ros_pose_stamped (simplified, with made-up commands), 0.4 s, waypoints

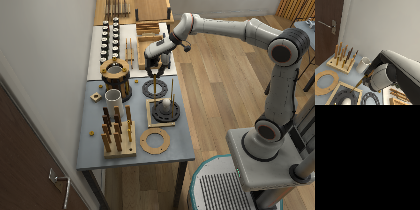R 525 -337 1124, 8 12 -99, 99 -9 7, 0, tips 22 52 176, 23 81 178, 9 64 90, -14 60 79, -31 59 72. Base. Camera 606 531 1950, -7 -63 -77, -99 11 0
pose: {position: {x: 0.5254, y: -0.3369, z: 1.1244}, orientation: {x: -0.735, y: -0.674, z: -0.073, w: 0.017}}
gripper: {position: 0.0000}
thumb: {thumb_x: 0.0217, thumb_y: 0.0518, thumb_z: 0.1759}
index: {index_x: 0.0227, index_y: 0.0808, index_z: 0.1777}
middle: {middle_x: 0.0095, middle_y: 0.0641, middle_z: 0.0896}
ring: {ring_x: -0.0144, ring_y: 0.0600, ring_z: 0.0795}
little: {little_x: -0.0310, little_y: 0.0592, little_z: 0.0721}
base: {forward: 0.0000, left: 0.0000, turn_left: 0.000}

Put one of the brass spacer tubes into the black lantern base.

pose: {position: {x: 0.5257, y: -0.3370, z: 1.0228}, orientation: {x: -0.739, y: -0.669, z: -0.076, w: 0.020}}
thumb: {thumb_x: 0.0227, thumb_y: 0.0645, thumb_z: 0.1719}
index: {index_x: 0.0246, index_y: 0.0694, index_z: 0.1740}
middle: {middle_x: 0.0094, middle_y: 0.0641, middle_z: 0.0895}
ring: {ring_x: -0.0147, ring_y: 0.0604, ring_z: 0.0792}
little: {little_x: -0.0304, little_y: 0.0591, little_z: 0.0720}
base: {forward: 0.0000, left: 0.0002, turn_left: 0.000}
